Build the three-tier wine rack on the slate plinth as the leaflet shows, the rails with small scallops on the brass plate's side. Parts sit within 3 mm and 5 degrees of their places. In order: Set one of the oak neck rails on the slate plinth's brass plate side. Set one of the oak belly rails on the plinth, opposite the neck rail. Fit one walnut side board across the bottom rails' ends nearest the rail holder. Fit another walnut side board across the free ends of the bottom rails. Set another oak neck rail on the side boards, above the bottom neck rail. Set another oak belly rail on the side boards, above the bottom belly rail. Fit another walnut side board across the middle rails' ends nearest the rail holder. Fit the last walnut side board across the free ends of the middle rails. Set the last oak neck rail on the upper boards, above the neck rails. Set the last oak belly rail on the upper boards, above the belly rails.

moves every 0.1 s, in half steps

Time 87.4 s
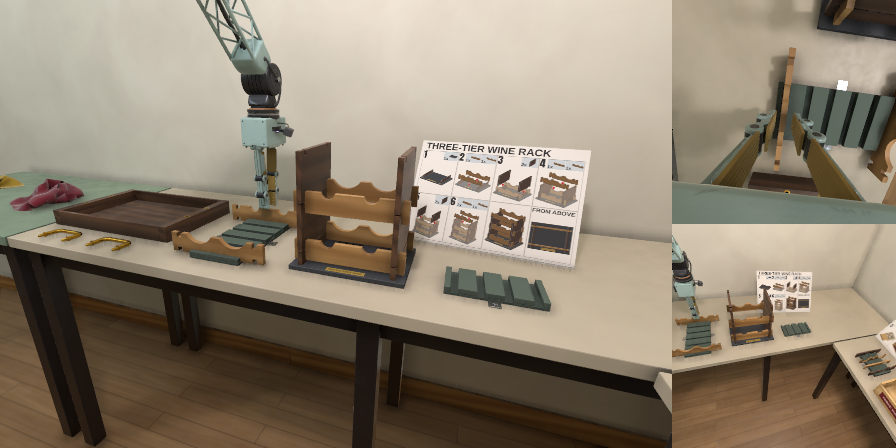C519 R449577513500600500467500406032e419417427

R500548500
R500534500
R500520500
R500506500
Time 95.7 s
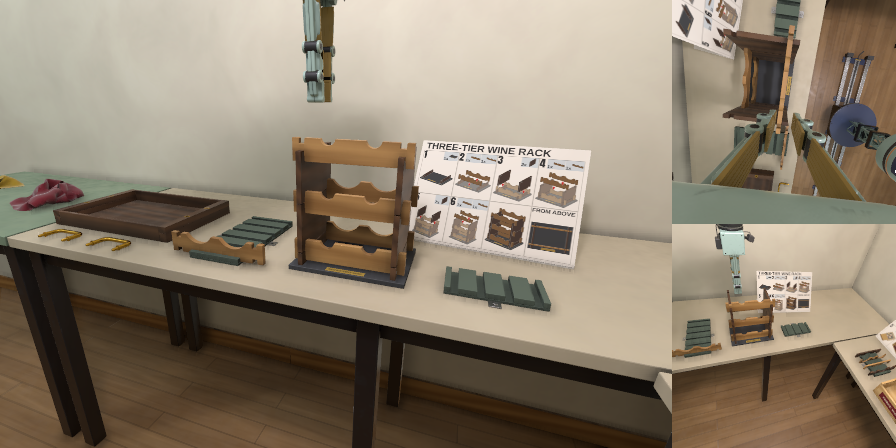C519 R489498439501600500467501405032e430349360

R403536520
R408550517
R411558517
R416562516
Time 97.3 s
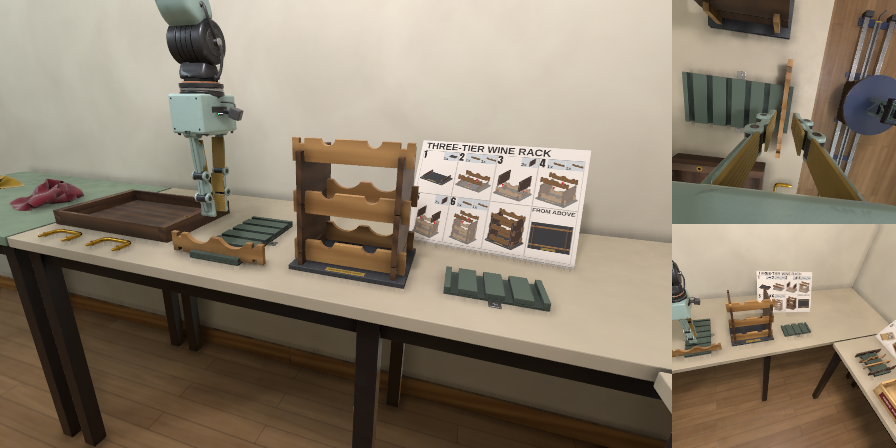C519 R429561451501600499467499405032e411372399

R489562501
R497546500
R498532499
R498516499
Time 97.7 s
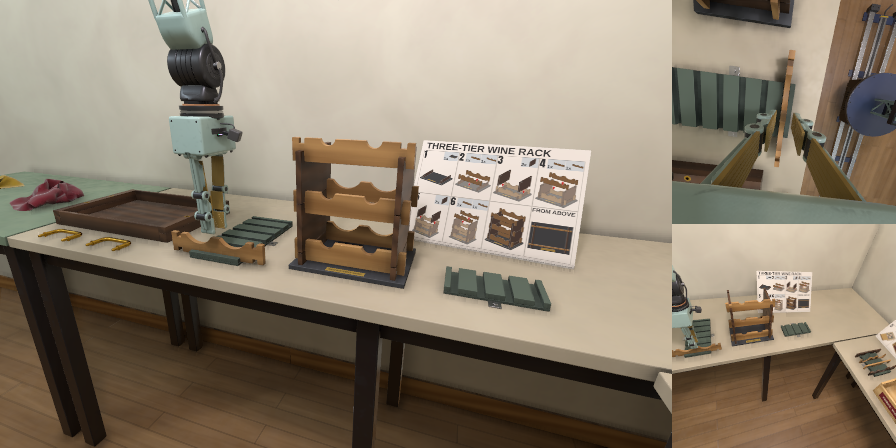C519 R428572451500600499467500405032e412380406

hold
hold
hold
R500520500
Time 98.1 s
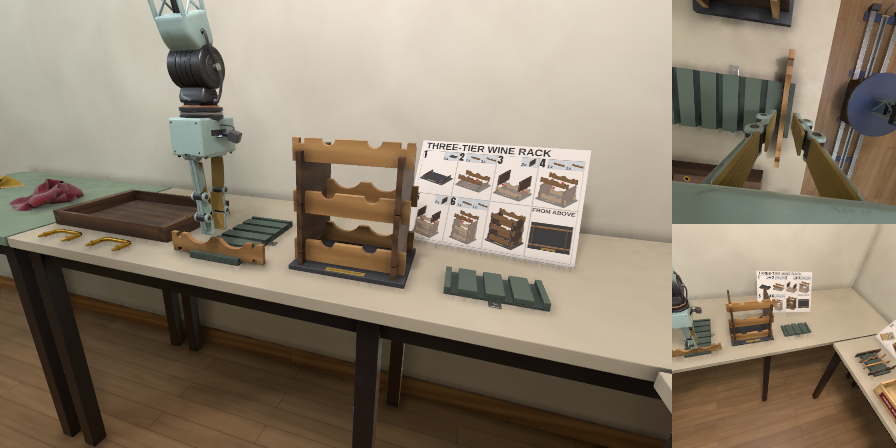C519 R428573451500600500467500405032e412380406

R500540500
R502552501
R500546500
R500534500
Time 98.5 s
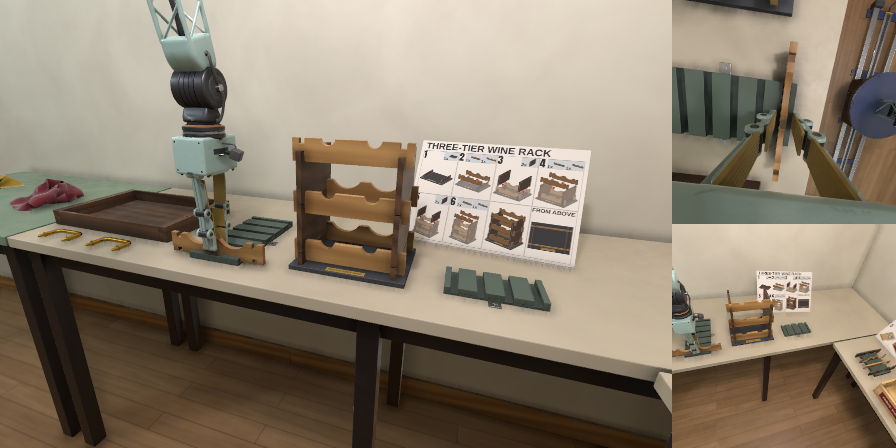C519 R428582451500600499467499405032e414388411

R499520502
hold
hold
hold
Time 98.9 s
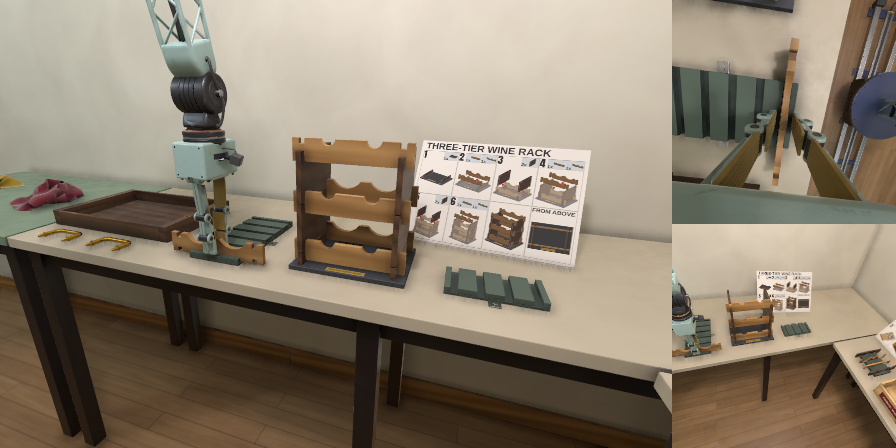C519 R428585451500600500467500405032e414390413

R500500500502500501468
hold
R501500498500500500500
hold
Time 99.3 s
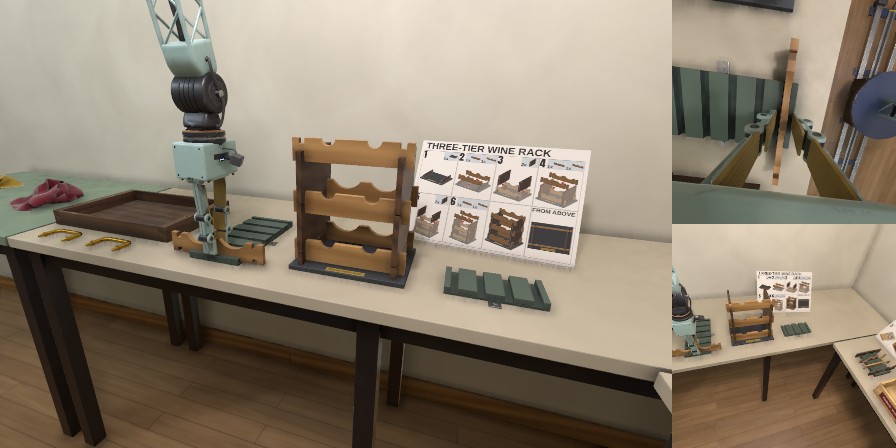C519 R428585451500600500467500405032e415390412

hold
hold
hold
hold
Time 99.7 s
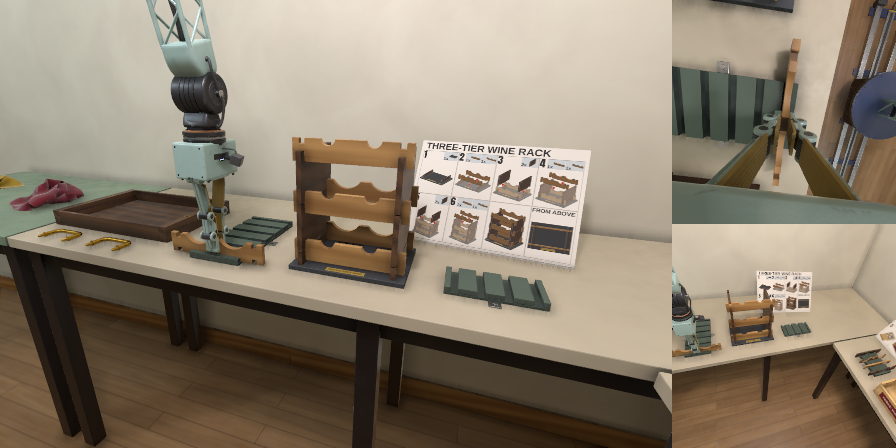C519 R428585451500600500467500405011e415390412

hold
hold
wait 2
R500480500
R500458500
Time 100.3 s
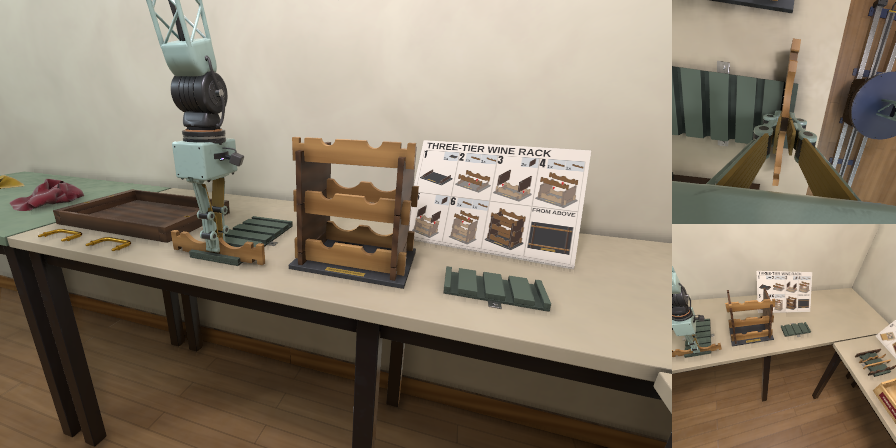C519 R428584451500600500467500405011e414388412

R500432500
R502414501
R503398500
R506392499
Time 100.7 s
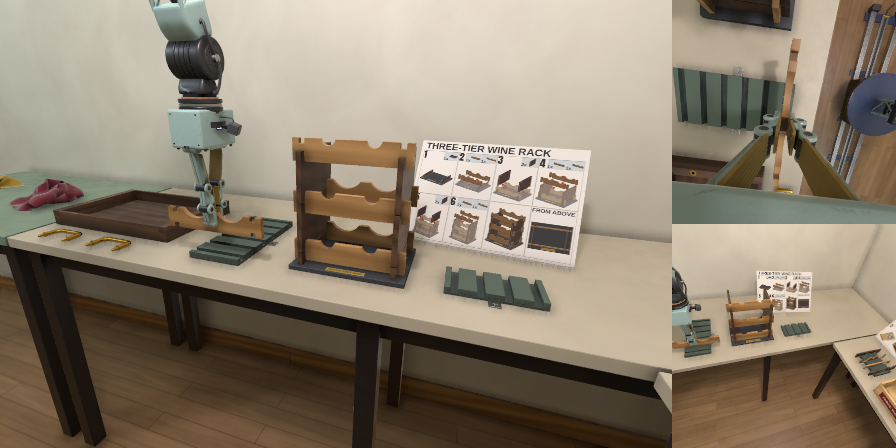C519 R428565451500600501467501405011e411375401

R509392502
R512392501
R515392504
R519392505
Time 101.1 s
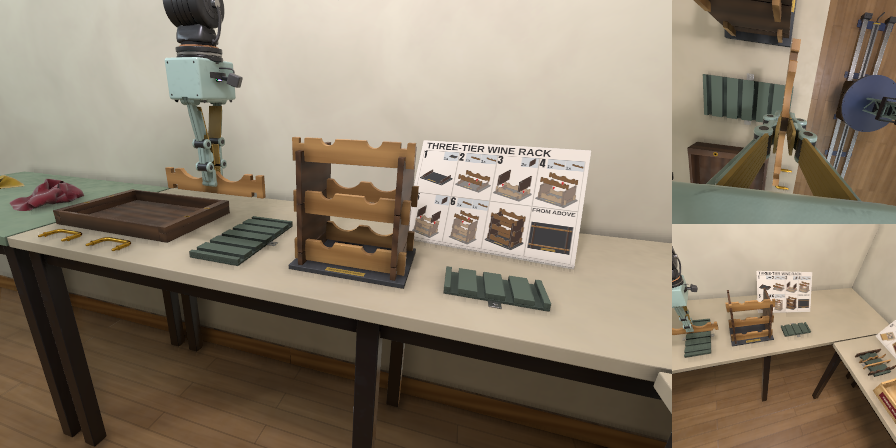C519 R430541452500600501468501405011e408360387

R523394506
R526396505
R532396507
R538396507
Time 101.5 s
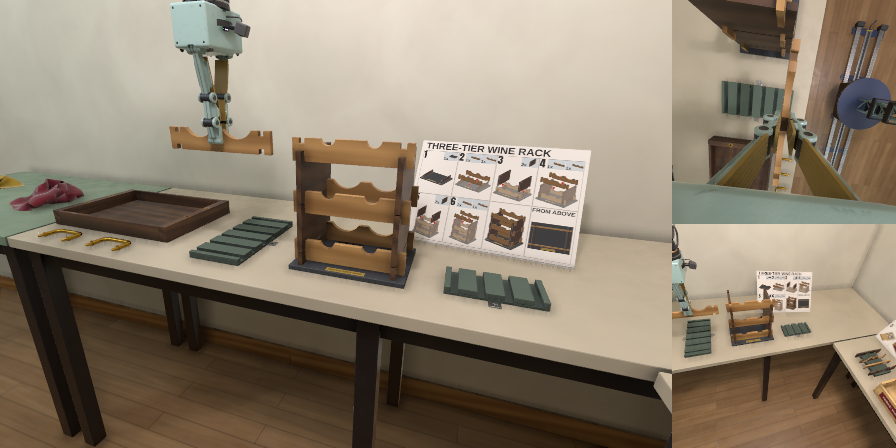C519 R436518453500600501468501405011e406350375

R544400509
R548402510
R556406513
R564412512
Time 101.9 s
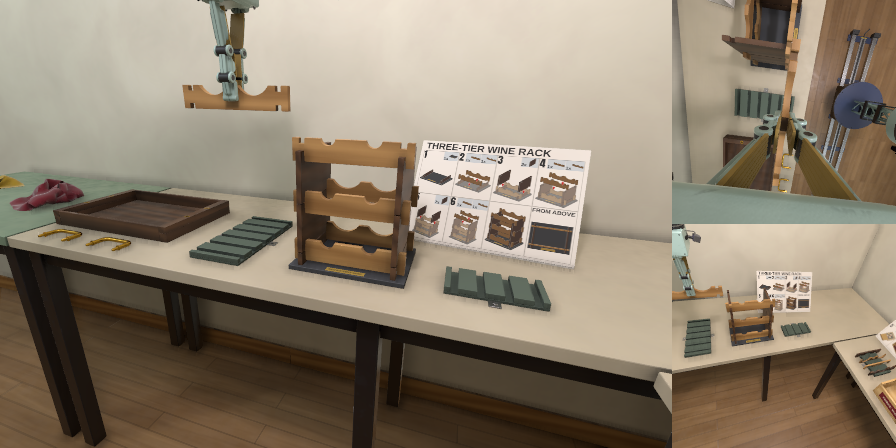C519 R446496455500600500467500405011e407344366

R573418517
R579424516
R586434517
R592442519
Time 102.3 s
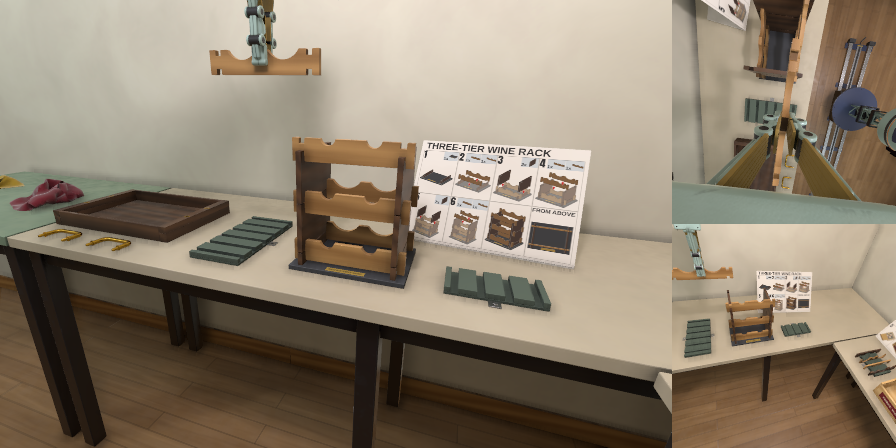C519 R463479458499600500468500405011e413345363

R599454519
R604468520
R608482521
R610496522
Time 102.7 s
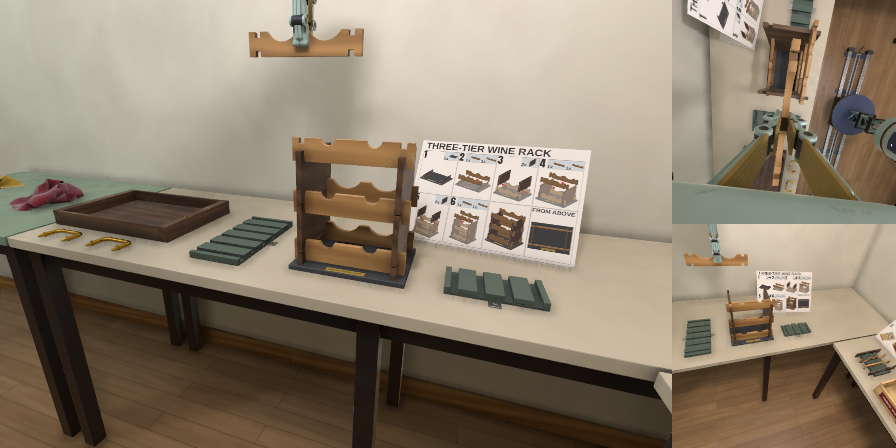C519 R485470462498600500467499405011e425351368

R607518523
R604540520
R593560517
R582578516
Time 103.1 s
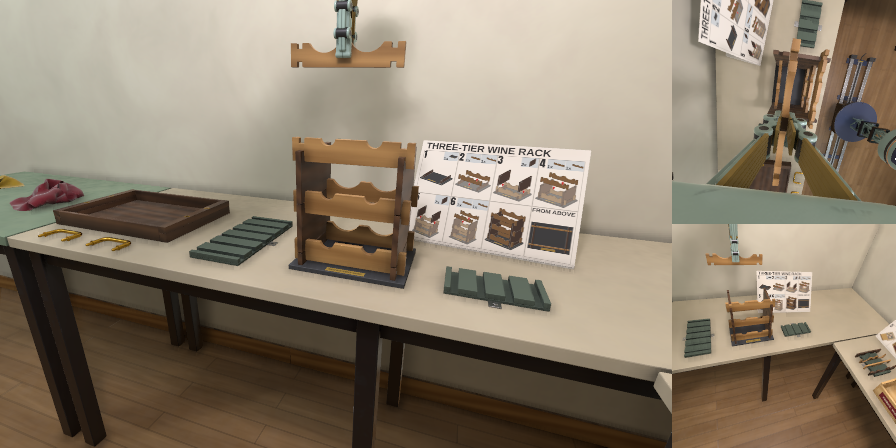C519 R507477466498600499467498405011e439364375

R563592514
R545602510
R531600506
R519596505
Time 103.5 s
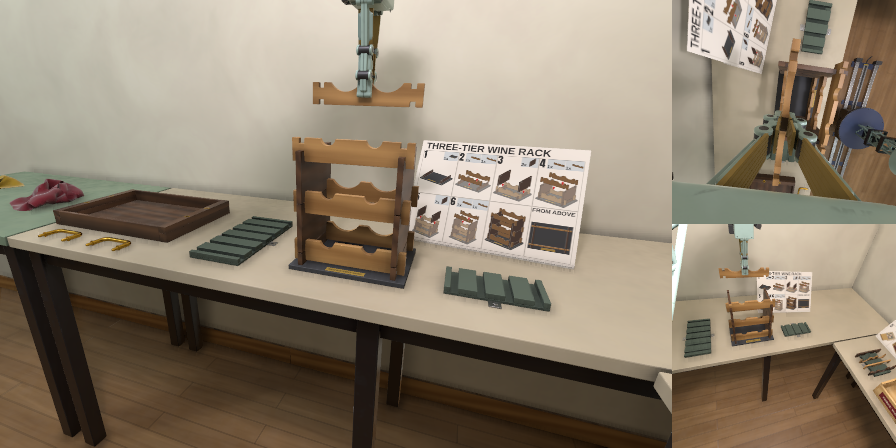C519 R517498468499600499467499405011e449375382

R509582502
R504568501
R503546500
R500532500
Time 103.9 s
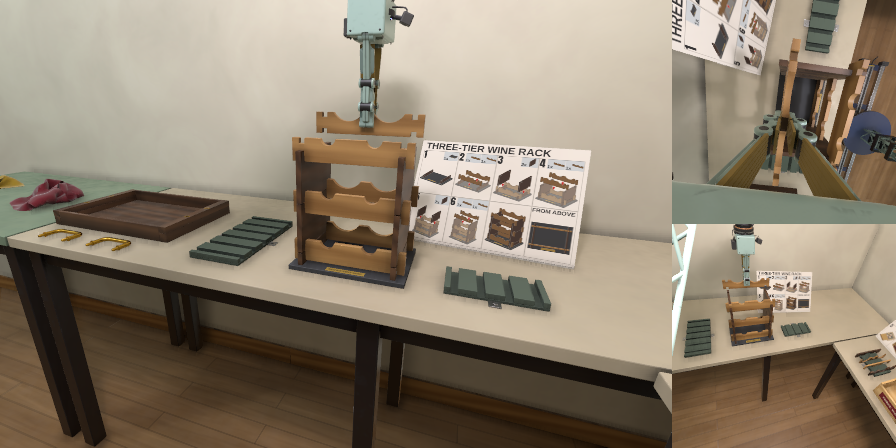C519 R519513469500600500467500405011e451380385

R500514500
hold
hold
hold
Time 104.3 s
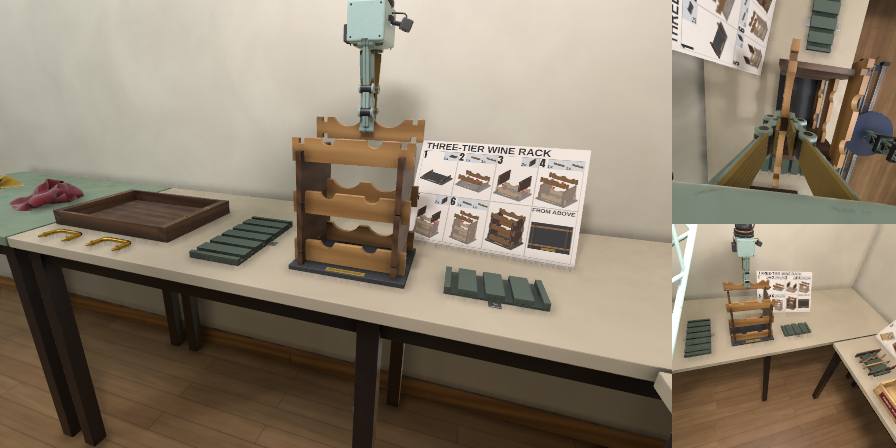C519 R519515469500600500467500405011e452381385

R500506500
R500512500
R500518500
R500518500
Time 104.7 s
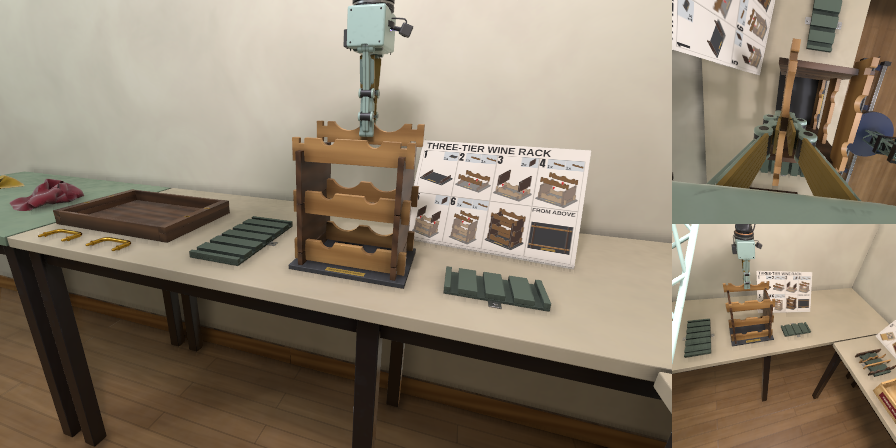C519 R519518469500600500467500405011e452382386

R500518500
R500518500
R500518500
R500518500
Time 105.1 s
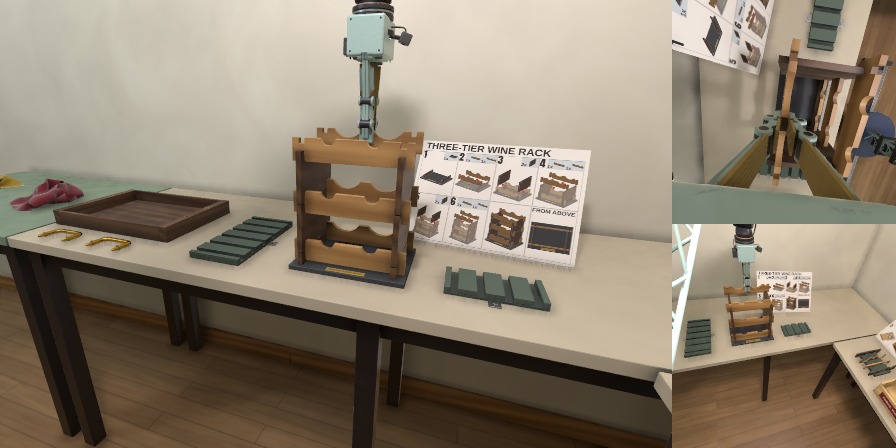C519 R519522469500600500468500405011e453384387

R500516500
R500516500
hold
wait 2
R500504500500500500521
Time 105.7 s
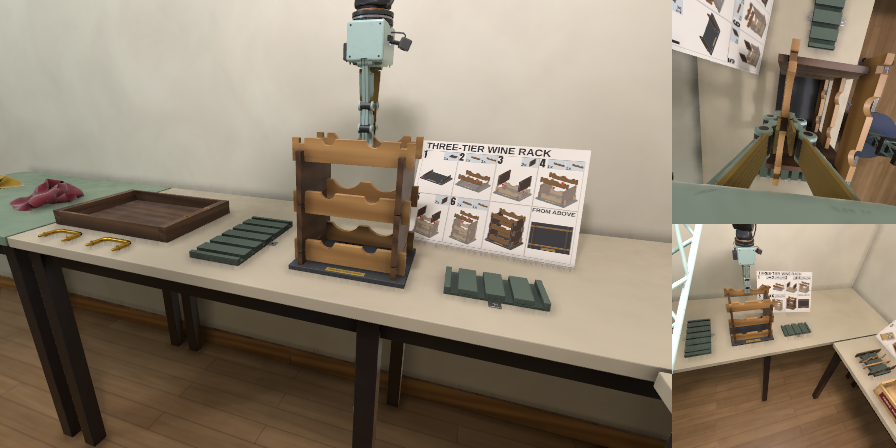C519 R519524469500600500467500405011e453385387

hold
hold
hold
hold
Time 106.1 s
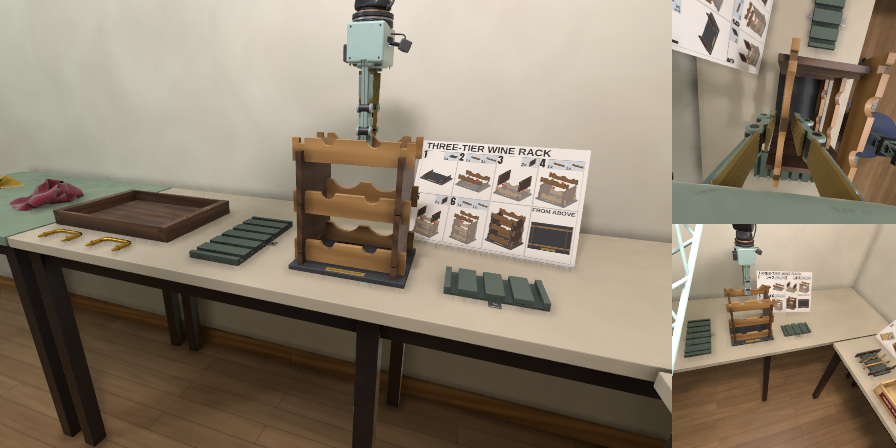C519 R519525469500600500467500405032e454385387

hold
hold
hold
R500482500
R500464500
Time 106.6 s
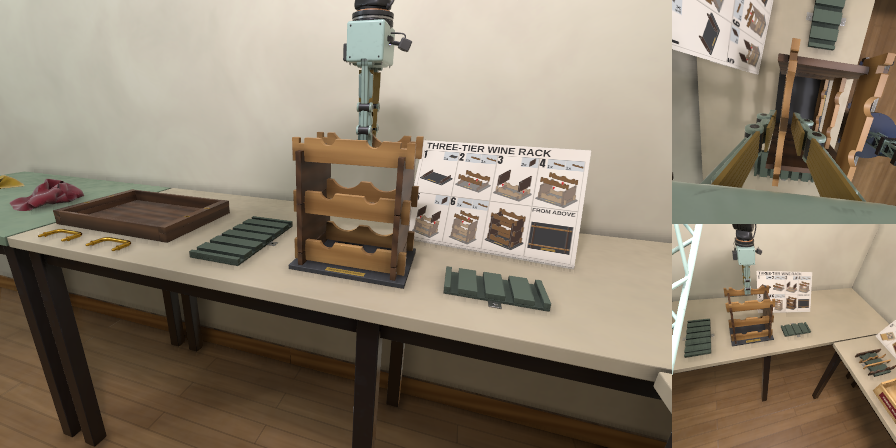C519 R519523469500600500467500405032e453384387

R500452500
R500452497500500500540
R493448489500500500540
R481444475500500500540
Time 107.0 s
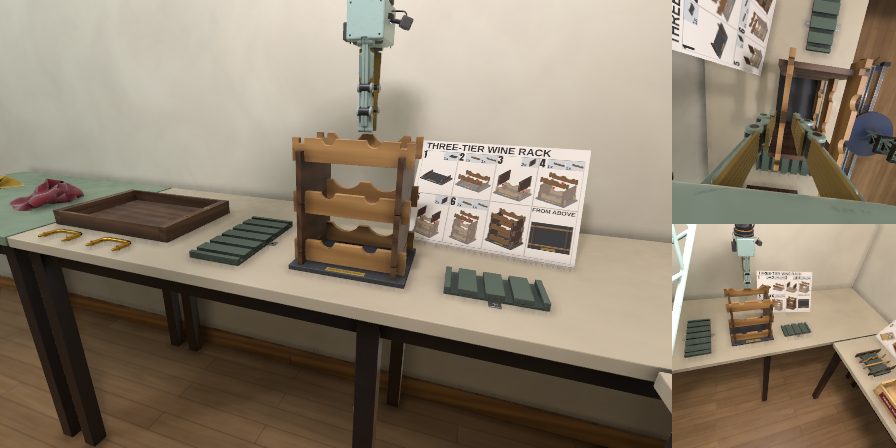C519 R518512468500600501467501405037e451379383

R466452459499500502540
R455462444499500502540
R448472434499500502540
R447480431499500502540
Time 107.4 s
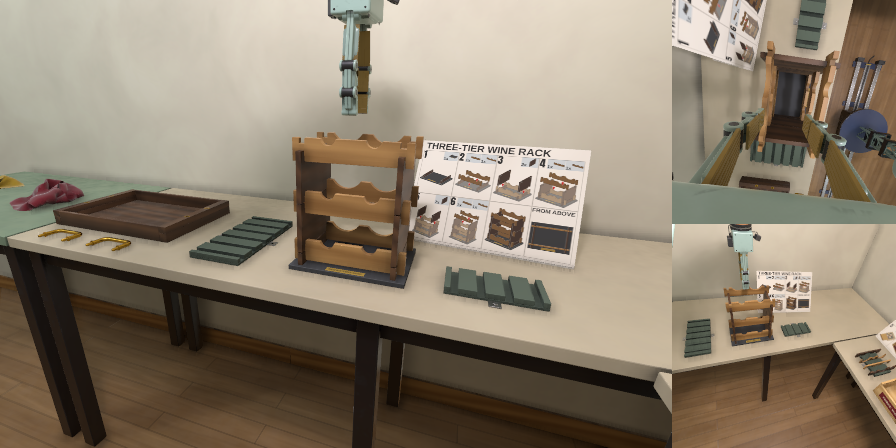C519 R509504456501600501467501405084e443365374

R458490444497500500540
R468494460496500502540
R484498482495500503540
R497500495498500503540
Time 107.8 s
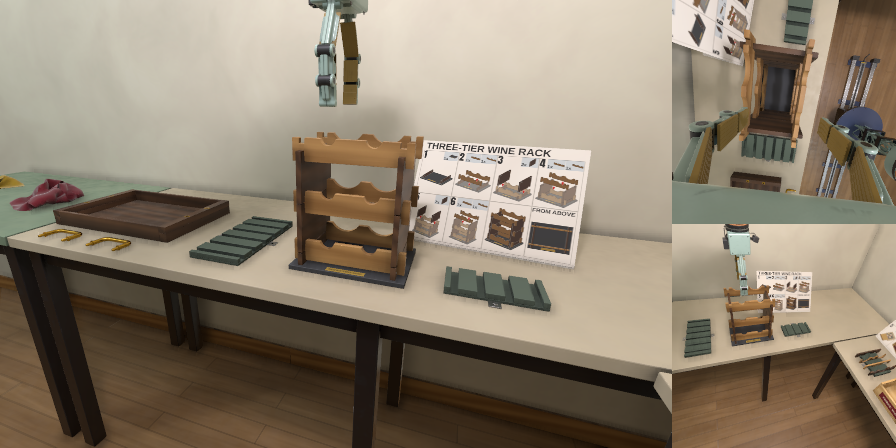C519 R502502447501600501468502405134e437357367

R502502501498500503535
hold
hold
hold
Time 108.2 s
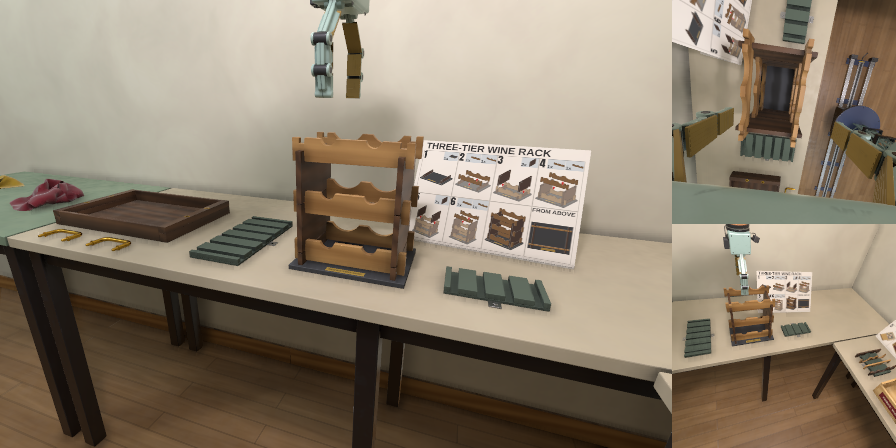C519 R502502447500600500467500405176e438358368

hold
hold
hold
hold
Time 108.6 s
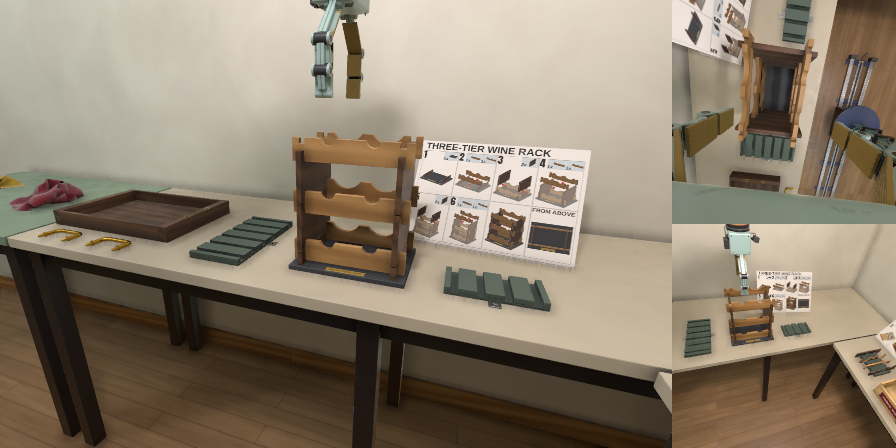C519 R502502447500600500467500405176e438358368

hold
hold
hold
hold
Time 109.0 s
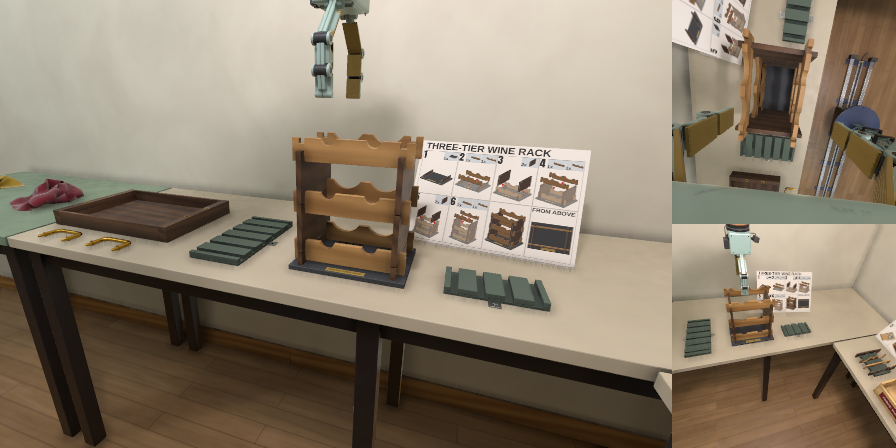C519 R502502447500600500467500405176e438358368

done
